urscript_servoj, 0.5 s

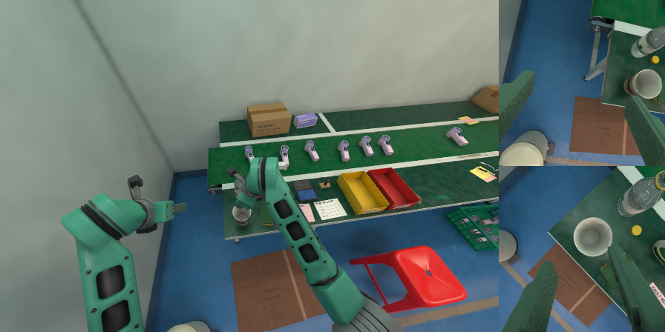R joints -7 -10 63 64 146 119 -75, 553 -139 314, 33 15 -93, 68 -73 12, 51. L joints -11 -2 57 69 147 115 -46, 587 95 385, 48 -19 -86, -35 -94 1, 93. Torso joints 396. Base. Head -26 50. Camera 269 -34 865, 58 -28 -77, -44 -90 0
servoj([-0.1253, -0.1773, 1.1072, 1.1086, 2.5546, 2.0687, -1.3141]) # right
rq_move(130) # right
servoj([-0.2000, -0.0264, 0.9976, 1.2105, 2.5630, 2.0152, -0.7958]) # left
rq_move(27) # left
set_torso([0.396])
set_base([0.000, 0.000, 0.0000])
set_head([-0.4521, 0.8748])

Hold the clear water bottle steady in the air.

servoj([0.0183, -0.1766, 0.9901, 1.2068, 2.7109, 1.8507, -0.9045]) # right
rq_move(139) # right
servoj([-0.4141, 0.1187, 0.8252, 1.1803, 2.6242, 1.6085, -0.4376]) # left
rq_move(34) # left
set_base([0.000, 0.000, -0.0001])
set_head([-0.4504, 0.8745])
